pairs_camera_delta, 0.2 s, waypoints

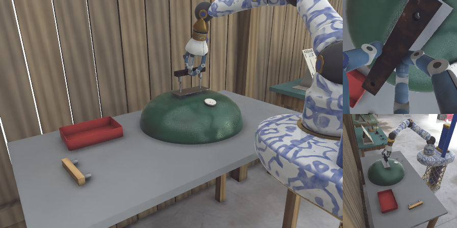R 87 -180 1161, -14 80 59, 54 56 -63, 17, tips 0 -31 147, 5 8 148, -6 8 147. Base. Camera 481, -3 -93 -36

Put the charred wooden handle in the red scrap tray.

position x=+1 y=-30 z=-17 rotation rx=+0.2 ry=+0.0 rz=+0.1 grip=-16 thumb thumb_x=+0 thumb_y=+13 thumb_z=-5 index index_x=-15 index_y=-13 index_z=-11 middle middle_x=+13 middle_y=-11 middle_z=-10 | base forward=+0 left=+0 turn_left=+0.0
